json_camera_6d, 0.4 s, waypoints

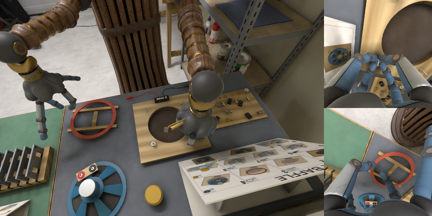R -407 -6 660, 4 55 83, 99 9 -10, 24, tips 0 -22 179, 146 0 158, 0 22 178, -146 0 158. L 121 105 625, 4 56 83, -95 -23 20, 13, tips 0 16 179, 16 0 178, 0 -16 178, -16 0 179. Base. Camera 621, -4 -56 -83
{"right": {"position": [-0.407, -0.006, 0.660], "rotation": [0.130, -0.828, 0.545, 0.991, 0.087, -0.104], "gripper": 0.024, "thumb": [0.000, -0.022, 0.179], "index": [0.146, 0.000, 0.158], "middle": [0.000, 0.022, 0.178], "ring": [-0.146, 0.000, 0.158]}, "left": {"position": [0.121, 0.105, 0.625], "rotation": [-0.301, 0.798, -0.522, -0.953, -0.228, 0.201], "gripper": 0.013, "thumb": [0.000, 0.016, 0.179], "index": [0.016, 0.000, 0.178], "middle": [0.000, -0.016, 0.178], "ring": [-0.016, 0.000, 0.179]}, "base": [0.000, 0.000, 0.000]}

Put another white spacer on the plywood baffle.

{"right": {"position": [-0.407, -0.006, 0.660], "rotation": [0.130, -0.828, 0.545, 0.991, 0.087, -0.103], "gripper": 0.024, "thumb": [0.000, -0.022, 0.179], "index": [0.146, 0.000, 0.158], "middle": [0.000, 0.022, 0.179], "ring": [-0.146, 0.000, 0.158]}, "left": {"position": [0.121, 0.105, 0.625], "rotation": [-0.301, 0.798, -0.522, -0.953, -0.229, 0.200], "gripper": 0.015, "thumb": [0.000, 0.017, 0.179], "index": [0.018, 0.000, 0.179], "middle": [0.000, -0.018, 0.178], "ring": [-0.017, 0.000, 0.179]}, "base": [0.000, 0.000, 0.000]}
